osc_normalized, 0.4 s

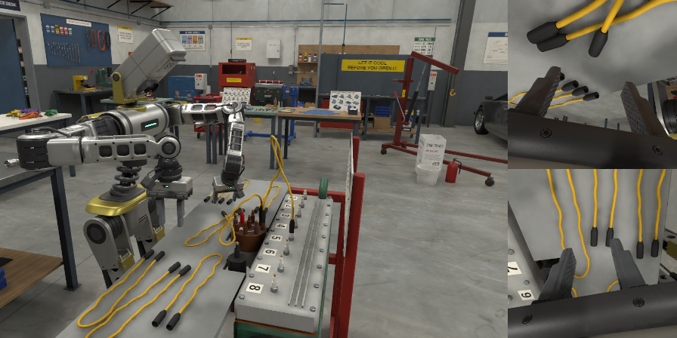R 380 -360 196, 0 0 -100, -99 -11 0, 41. L 356 115 80, -32 44 -84, -81 -59 0, 71. Base. Camera 830 -1159 610, -26 92 -28, 96 27 2

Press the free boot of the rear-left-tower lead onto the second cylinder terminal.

[0.000, 0.000, 0.000, 0.000, 0.000, 0.000, 0.26, -0.038, 0.040, -0.232, -0.035, -0.025, -0.073, 0.44, 0.000, 0.000, 0.000]
